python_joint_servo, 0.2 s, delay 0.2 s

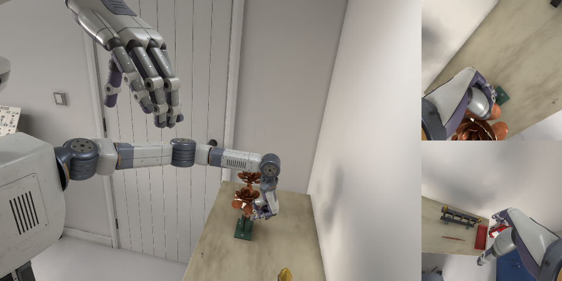R joints 149 -5 -97 48 -67 98 -128, 483 76 1526, 0 0 -100, 100 0 0, 96, tips 15 -12 123, 21 106 124, 4 106 125, -13 107 122, -28 104 102. L joints 66 66 -62 52 79 -87 -5, 492 616 983, -57 -11 -81, -80 -16 58, 0, tips 21 -44 80, 17 -46 124, 6 -44 74, -10 -40 66, -22 -39 60. Torso joints 766. Base. Camera 736 -167 1620, -46 80 -38, 86 51 4
right.servo_j([2.603, -0.080, -1.700, 0.832, -1.177, 1.714, -2.226])
right.gripper.move(0.096)
right.move_thumb(0.015, -0.012, 0.123)
right.move_index(0.021, 0.106, 0.124)
right.move_middle(0.004, 0.106, 0.125)
right.move_ring(-0.013, 0.107, 0.122)
right.move_little(-0.028, 0.104, 0.102)
left.servo_j([1.151, 1.151, -1.075, 0.911, 1.372, -1.527, -0.089])
left.gripper.move(0.000)
left.move_thumb(0.021, -0.044, 0.080)
left.move_index(0.017, -0.046, 0.124)
left.move_middle(0.006, -0.044, 0.074)
left.move_ring(-0.010, -0.040, 0.066)
left.move_little(-0.022, -0.039, 0.060)
torso.move(0.766)
base.move(0.000, 0.000, 0.000)

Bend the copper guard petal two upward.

left.servo_j([1.122, 1.188, -1.073, 0.948, 1.394, -1.532, -0.228])
left.move_thumb(0.021, -0.044, 0.081)
left.move_index(0.017, -0.047, 0.124)
left.move_middle(0.006, -0.043, 0.075)
